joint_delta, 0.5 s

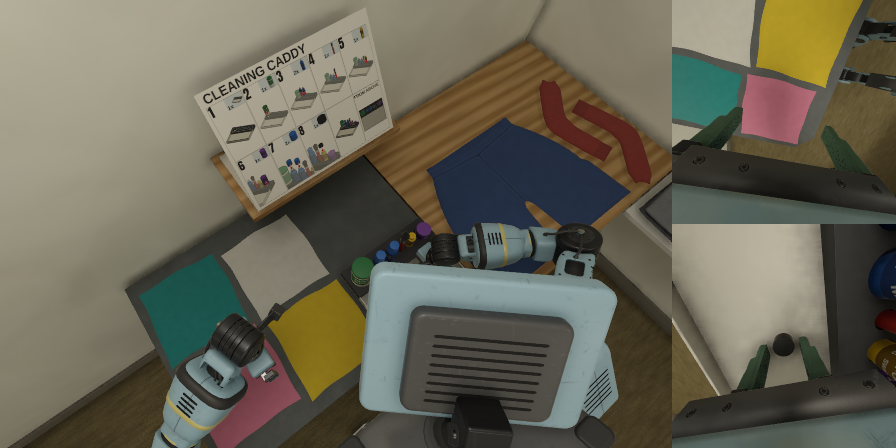R joints 71 68 -71 123 64 -79 -36, 373 -321 21, 1 1 -100, 100 0 1, 42. L joints 104 42 -58 116 92 -116 -18, 436 202 285, 0 0 -100, -100 0 0, 110. Torso joints 416. Base. Camera 259 123 1210, 32 -24 -92, -60 -80 0

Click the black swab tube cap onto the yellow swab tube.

R497498499497497502499500 B500500500
